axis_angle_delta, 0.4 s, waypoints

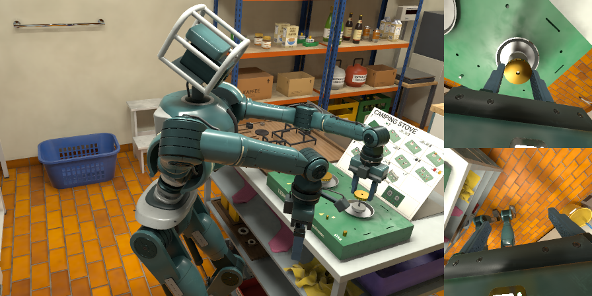R 389 -304 1036, 0 0 -100, 0 -100 0, 110. L 576 99 955, 0 0 -100, 86 -51 0, 49. Base. Camera 375 -1093 1662, -21 87 -45, 97 25 4

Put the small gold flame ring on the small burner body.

right position: 0.0 0.0 0.0
left position: -0.1 0.0 -0.7; rotation: 0.12 0.55 0.83 0.1; gripper: 3.9
base: 0.0 0.0 0.0
